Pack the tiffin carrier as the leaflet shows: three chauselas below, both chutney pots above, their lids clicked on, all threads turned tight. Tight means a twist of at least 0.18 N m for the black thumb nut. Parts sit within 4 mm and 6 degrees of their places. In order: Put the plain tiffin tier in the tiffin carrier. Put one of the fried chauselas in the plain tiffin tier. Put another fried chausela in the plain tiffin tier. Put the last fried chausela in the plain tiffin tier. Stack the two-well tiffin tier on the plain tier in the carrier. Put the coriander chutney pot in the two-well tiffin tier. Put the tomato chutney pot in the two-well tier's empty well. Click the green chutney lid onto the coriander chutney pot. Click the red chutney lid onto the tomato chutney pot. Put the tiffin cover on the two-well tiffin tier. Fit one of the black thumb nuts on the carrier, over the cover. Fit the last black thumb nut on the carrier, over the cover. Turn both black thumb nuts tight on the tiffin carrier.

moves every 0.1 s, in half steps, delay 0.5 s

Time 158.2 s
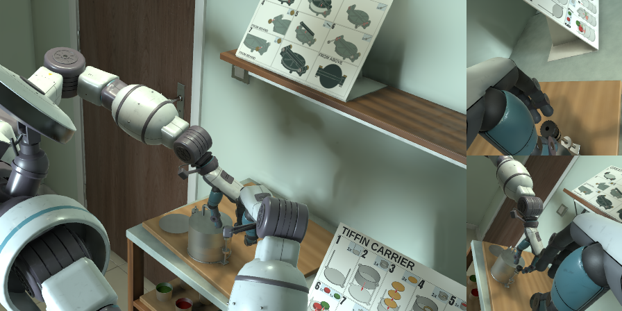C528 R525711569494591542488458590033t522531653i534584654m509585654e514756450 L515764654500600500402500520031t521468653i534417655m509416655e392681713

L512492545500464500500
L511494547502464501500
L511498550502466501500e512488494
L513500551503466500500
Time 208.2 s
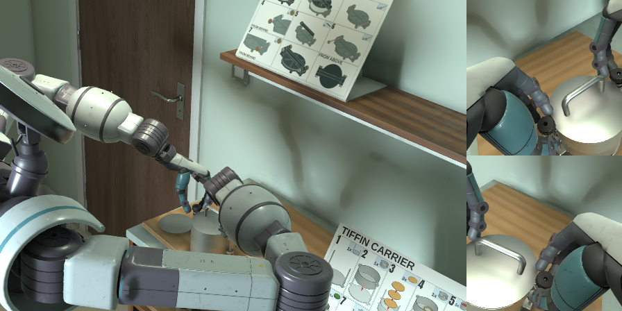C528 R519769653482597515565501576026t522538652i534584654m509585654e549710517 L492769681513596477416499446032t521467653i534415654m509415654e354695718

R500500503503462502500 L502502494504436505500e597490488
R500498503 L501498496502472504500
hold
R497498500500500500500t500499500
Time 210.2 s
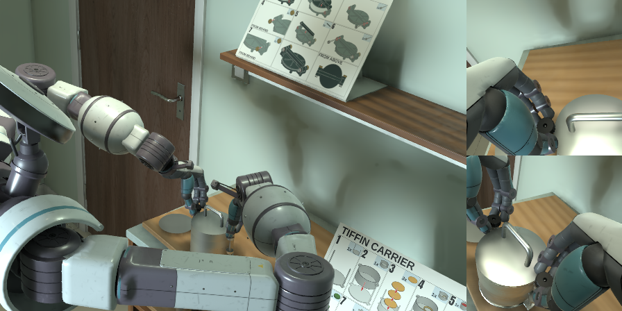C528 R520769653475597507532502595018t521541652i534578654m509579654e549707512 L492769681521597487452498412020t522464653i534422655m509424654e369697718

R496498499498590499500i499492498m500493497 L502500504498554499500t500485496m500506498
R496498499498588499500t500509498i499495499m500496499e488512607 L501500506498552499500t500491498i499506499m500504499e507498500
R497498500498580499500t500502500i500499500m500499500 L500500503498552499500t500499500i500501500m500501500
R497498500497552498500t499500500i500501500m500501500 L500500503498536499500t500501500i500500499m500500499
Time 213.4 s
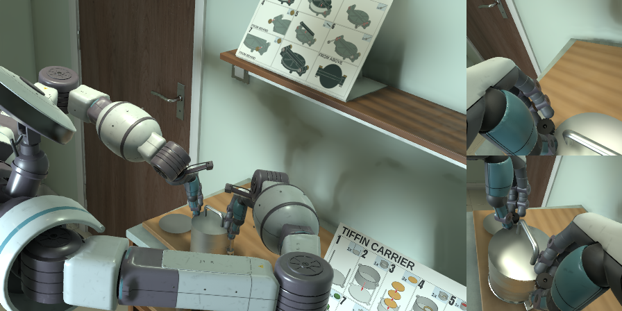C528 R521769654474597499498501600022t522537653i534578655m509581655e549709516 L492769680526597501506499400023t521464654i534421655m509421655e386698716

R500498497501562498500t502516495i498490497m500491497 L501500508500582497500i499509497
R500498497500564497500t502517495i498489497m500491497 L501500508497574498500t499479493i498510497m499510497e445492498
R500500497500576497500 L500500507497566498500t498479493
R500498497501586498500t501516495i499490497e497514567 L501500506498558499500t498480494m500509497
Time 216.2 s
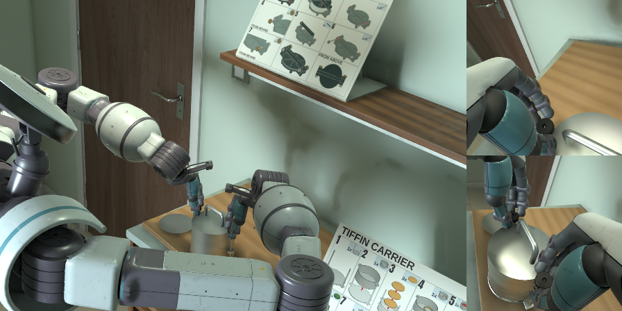C528 R521769654474597499499501600021t521538653i534580655m509580654e549711516 L492769680526596500505499400022t521464653i534421654m509421654e385699716

R500498497501562498500t503520494m499489497 L500500507498580499500t501478493i498513496m500510496
R500500497501566498500m500490496 L501500506497572498500t500479493m500509497
R497498498500578497500t502519494 L501500506497564498500t500480493
R497498498498588499500t501518494m500492497 L502500504497558498500t500481494i498512496m500508497e488490499
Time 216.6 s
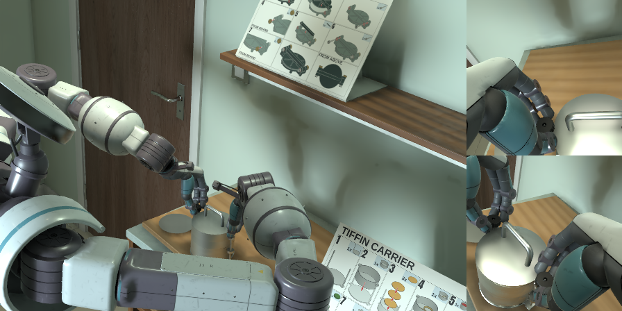C528 R520770653475597507531501595017t521541652i534579654m509580654e549710512 L492770681521597487453499412017t523461652i533422654m508424653e370698718

R496498499498592499500t501516495i499490497m500493497e495504597 L502500504498554499500t499482494
R496498499500588497500t501509498i499495499m500496499e491492606 L502500504498552499500t499490497i499507498m500504498
R497498500498578496500t500501500i499500500m500499500 L502500504498552499500t500499500i500501500m500501500
R499498502497546498500t500500499i500501500m500501500 L500500503498532499500t500501500i500499500m500499500
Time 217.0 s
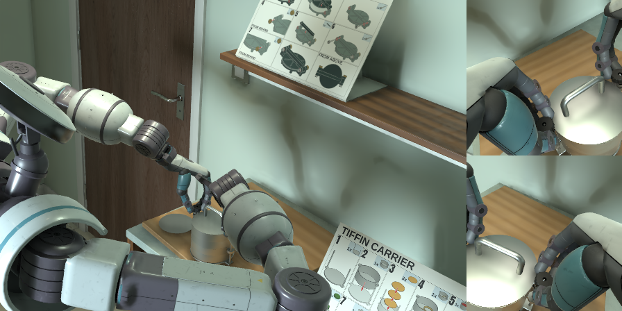C528 R520770653482597518573500569017t522541653i533579654m509578654e548718514 L492770681511597477412498453016t523460652i534422654m508424653e355697718

R502500501496488499500i500501500e503490492 L499500502498492499500
R504500498497442500500t501501500i500501500m500501500 L497500498500462500500t499501500m500499500
R503500495499418502500t501500500i500502500m500502500e516478401 L496498495500450500500i499500500
R504502498500410503500t500497500i500505500m500505500 L496500495500448500500t500504500i499497500m500496500
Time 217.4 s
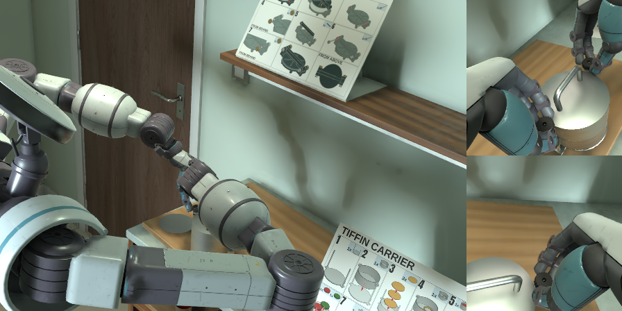C528 R520769653497596526600500510018t522540653i534578655m509578654e547720532 L492770681501597474400499491017t523460652i534421654m508424653e355695718

R504502501500410503500t500493500i500505500m500505500e506482409 L497500498500448500500i500496500m500496500
R503500502500414503500t499494500i500504499m500503500 L498500499502444501500
R502498504503424502500i500501499e501482450 L498500499502434501500i500500499m500498500e525530503
R503500502502432504500i500499500e502472472 L498502496502426501500t499502500i500501500m500498500
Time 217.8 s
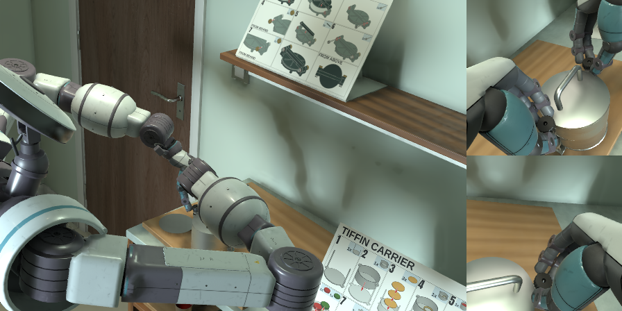C528 R520769654494597524597500524021t522538653i534581655m509579654e547719533 L492770681504596474402499481021t523462653i534419655m508422653e354695718

R503500502502436504500 L499500494502418501500
R504498505502440504500 L500498493502410501500t499502501i500499501m501499501e599506499
R505500503502444504500t500503500i500499500m500497500 L500502493500408503500t499498501i500502500m501502501
R502500504502446504500t500504500i500496500m500496500 L501502491502410504500t499496501i500505500m500504501e624506487
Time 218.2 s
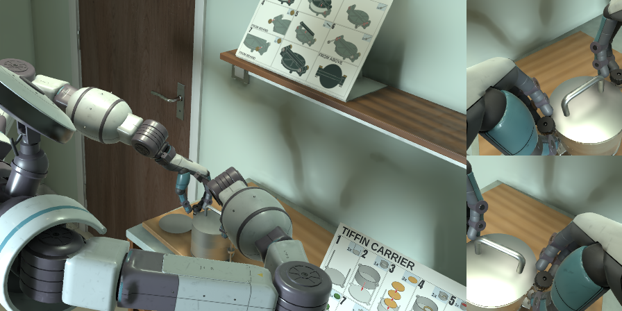C528 R520769653481597514563501578032t522532653i534586654m509584654e548715516 L491769681514597478418499443028t523466653i534415655m508418654e354695718

R499500504500460503500i500495500m500496500 L500502493502432504500t499495500i500506500m500505500e602502484
R499500502502482501500t500503500i500496500m500501500 L501502496502468504500t500495500i500505500m500506500
R498500499502506501500t500503500i500495500 L498502499502512504500t501497499i500501499m500502499
R497500498500530500500i500495500 L498504503500552503500t502490497i499503498m500503498
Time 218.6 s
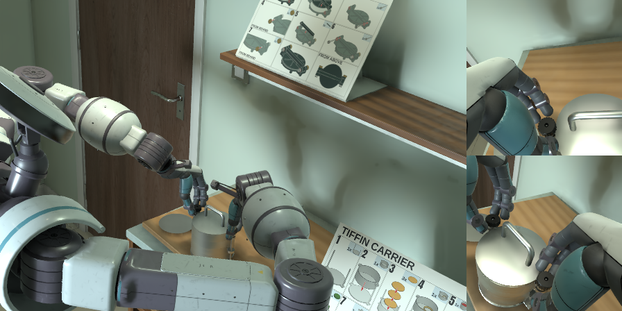C528 R521769653476597504521501598032t521532653i534585655m509584654e549711513 L491769681525596490468499405031t522468653i534416655m509416654e367700718

R497500498498548499500t500503500i500501500m500501500e501494481 L498504506499580502500t502484495i499507498m499506497e398492513
R497500498498558499500t499500500i500498499m500499500e499512480 L497502508500596500500t501481494i499509498m499507497
R500500497501560498500t501508498i499494498m500495499e497530490 L500500507498596499500t500478493i499511497m499508497
R501500498501560498500t502518495i498489497m500490497e496542499 L500500507498586499500t500479493
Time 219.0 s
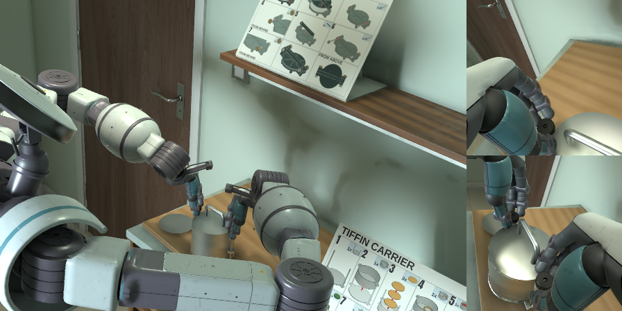C528 R521769654475597499499500600024t522536653i534580655m509582654e549713516 L492769680526596500505499400021t520464654i534422655m509422655e385701716

R500500497501562498500t503524492i497486496m499487495 L501500506498578499500t500481494m500508497
R500500497501572498500t502521493 L501500506498570499500
R500500497500582497500i498486496 L501500506497562498500t500483495i498510497m500507498
R498498496498588499500t501519493e495514580 L501500506497556498500t499484495m500506498e491490499
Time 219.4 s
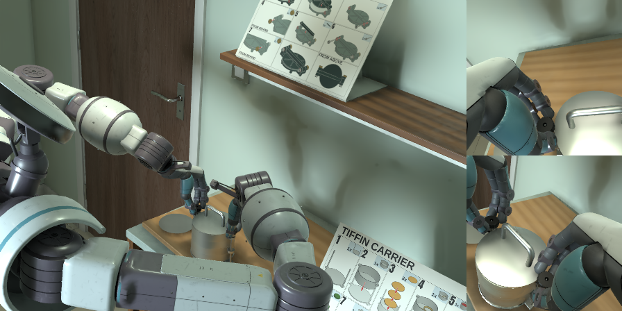C528 R520769653476597508535501594022t521539653i534579655m509584655e549713512 L492769681521597486448499415017t523460652i534422654m508424653e367699718

R497500498498590499500t501517494i498488496m500492497e494496599 L501500506498554499500t499486496i498509497m500505498
R497498498500586497500t500508498i499495499m500496499e489494605 L501500506498552499500t500494498i499504499m500503499
R497498498498576496500t500501500i499501500m500501500e485496600 L501500506497550500500t500501500i500501500m500501500
R500498497497530498500t500501500i499502500e494484543 L500500503497520500500i500501500m500500499
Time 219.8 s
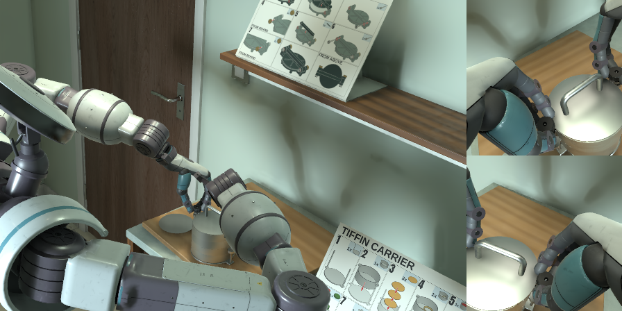C528 R520769653483597519576500565016t522543652i534578655m508581654e548720515 L492769681510597477410499456016t522459652i535422654m508424653e354698718

R504500498496470499500t500500499m500502500 L497500500500480500500t499501500i500501500
R505502496497432500500i500501500e516476418 L495500497500456500500t499501500i499500499m500499500
R505502496500414500500t500500499i500502500m500503500 L496500495500450500500t500502500i499499499m500497500
R506500499502410501500t499497500i500505500m500504500e510480399 L497500498500448500500t500506500i499497499m500494501
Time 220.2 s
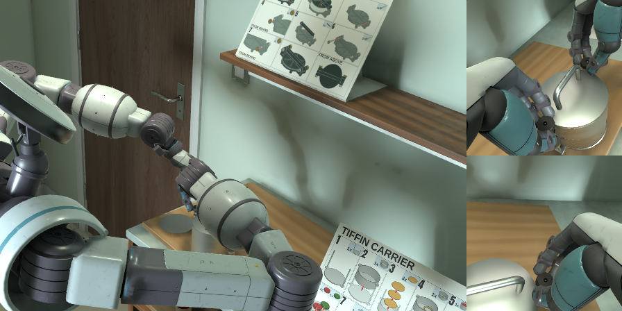C528 R520769654498596527600500505017t522541653i535577655m508580654e546722534 L492769681501597474400499494017t523459652i535420655m508423654e354696718

R504500501500410503500m500502500 L497502500500448500500i499496500m500493501
R503498502500416503500 L498500499502442501500t499505501i499497500m501495501e513524502
R503498502502426504500t499497500m500499500 L498498496502432501500i499500501
R503498502502432504500t499496501 L498500496502424501500i500501500
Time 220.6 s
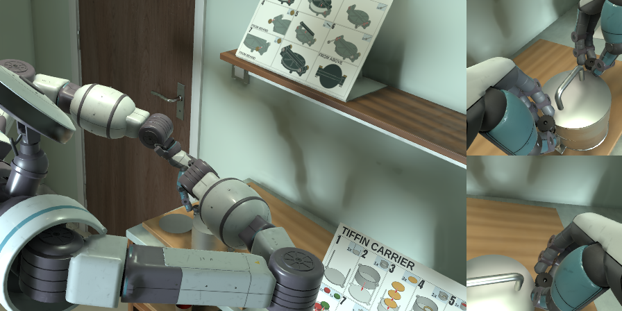C528 R520769653493597523596500529021t523539652i534580655m508582654e547718532 L492769681505596474402499478020t522461652i535418655m508422653e354695718

R503500502502436504500m501500501 L499502494502414501500t500501500
R502500504503440502500 L501502491500408503500e610510497
R502500504503444502500 L501502491500408503500e623496492
R502500504502450504500e500506517 L503500492502414504500e624490485
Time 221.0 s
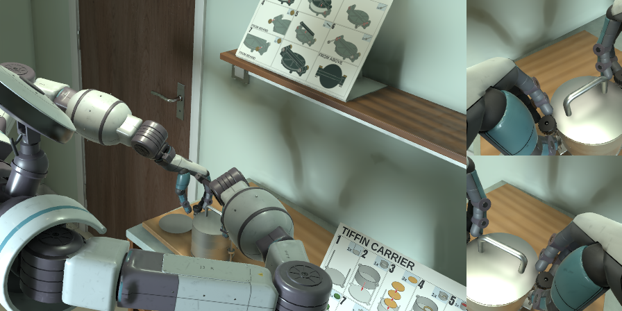C528 R520769653481597513560501580027t523536652i534584655m508585654e548714515 L491769681515596478420499440032t522467653i534414654m509415654e354698718

R500500503500466503500 L501500496504442505500e588492486
R499500502502486501500
L497502498500496503500
hold
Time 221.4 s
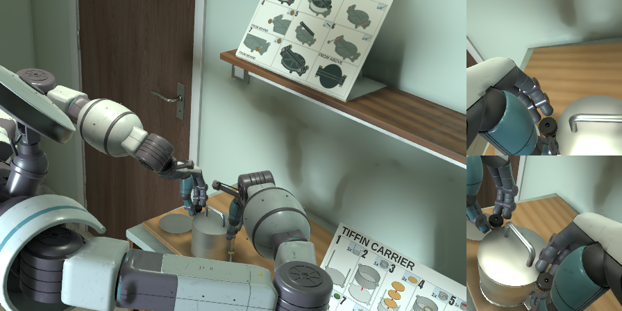C528 R521769653476597503518501598031t522533653i534584655m509585655e549713513 L491769681525596491473498404032t521468653i534416654m509415654e369701718

hold
hold
hold
R504502501500498500500t500504500i500496500m500497500 L503502500500498500500t500497500i500503500m500503500
